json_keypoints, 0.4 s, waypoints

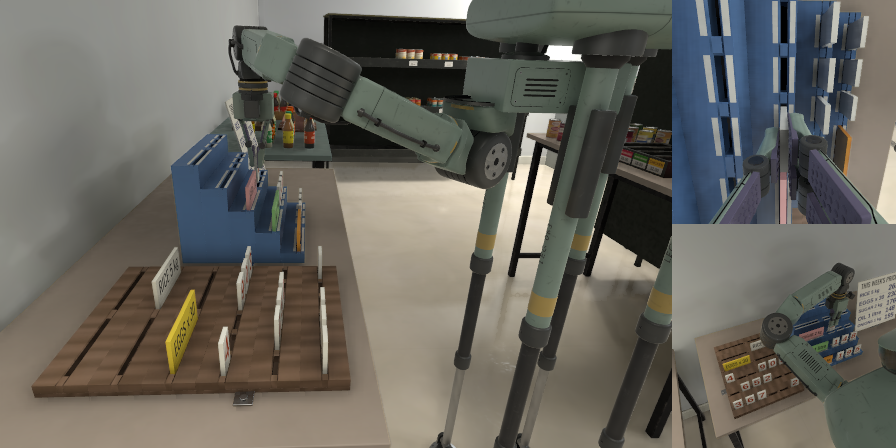R 661 -181 158, 0 0 -100, -100 0 0, 5. Base. Camera 540 790 400, -6 -92 -38, -100 6 3
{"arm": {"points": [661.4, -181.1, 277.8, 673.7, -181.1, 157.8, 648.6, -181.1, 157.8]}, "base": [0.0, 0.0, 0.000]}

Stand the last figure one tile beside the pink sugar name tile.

{"arm": {"points": [661.6, -180.2, 270.6, 671.5, -180.2, 150.6, 651.5, -180.3, 150.7]}}
